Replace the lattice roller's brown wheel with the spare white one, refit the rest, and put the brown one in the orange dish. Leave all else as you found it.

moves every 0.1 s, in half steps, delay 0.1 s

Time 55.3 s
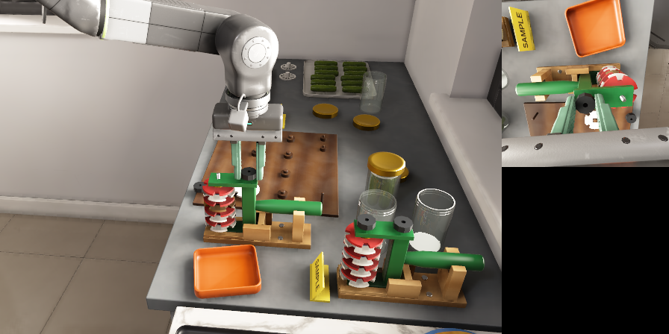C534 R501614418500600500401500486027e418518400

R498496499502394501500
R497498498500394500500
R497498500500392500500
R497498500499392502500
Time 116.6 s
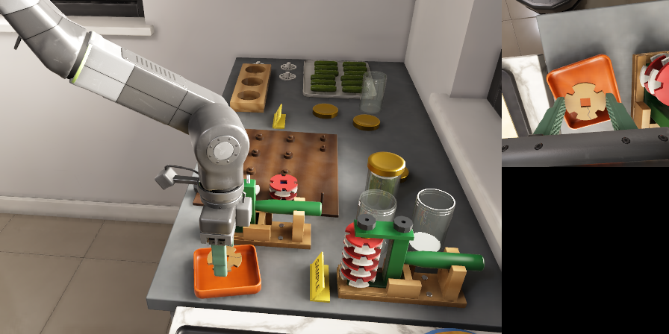C534 R491637391500600500512500599057e421518390

R499508502
R499518502
R499530502
R497536500
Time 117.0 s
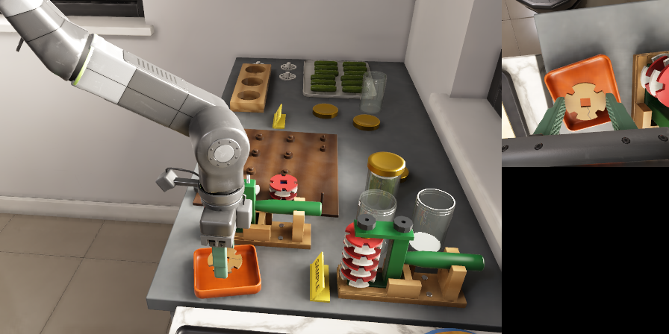C534 R492640391500600500512500599057e423520390

R497530500
R497516500
R497506500
hold
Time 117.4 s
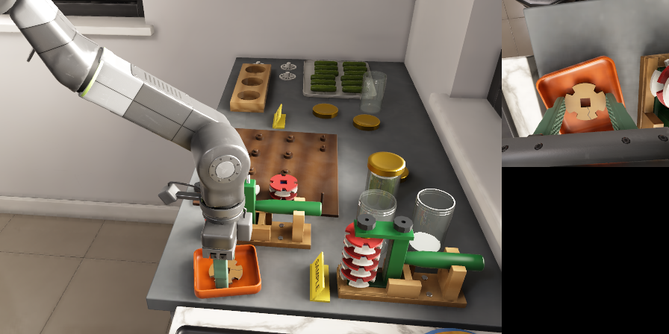C534 R492646392500600500512500599057e426522391

hold
R498498499501500498510
R498498499501500498507
R498498499500500500500
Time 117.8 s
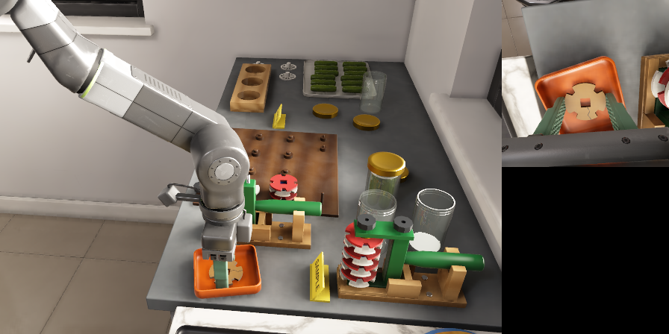C534 R492646392500600500512500599057e426522391

R497498500
hold
hold
R498496499
R498486499
